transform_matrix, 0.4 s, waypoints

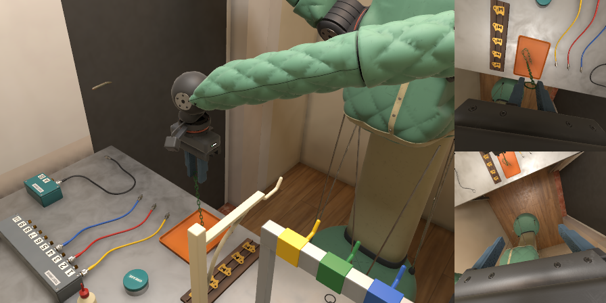R 507 -197 1432, 0 0 -100, 0 -100 0, 110. L 803 -114 1059, 0 0 -100, 11 -99 0, 24. Camera 1244 470 1621, -56 -61 -56, -74 67 1
right matrix: 1.000 0.001 -0.002 0.507 0.001 -1.000 0.001 -0.197 -0.002 -0.001 -1.000 1.432; gripper: 0.110
left matrix: 0.993 0.114 -0.003 0.803 0.114 -0.993 0.003 -0.114 -0.003 -0.004 -1.000 1.059; gripper: 0.024

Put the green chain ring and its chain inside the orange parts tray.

right matrix: 1.000 0.001 -0.001 0.507 0.001 -1.000 0.000 -0.197 -0.001 0.000 -1.000 1.432
left matrix: 0.993 0.115 -0.003 0.825 0.115 -0.993 0.003 -0.110 -0.002 -0.003 -1.000 0.935; gripper: 0.021
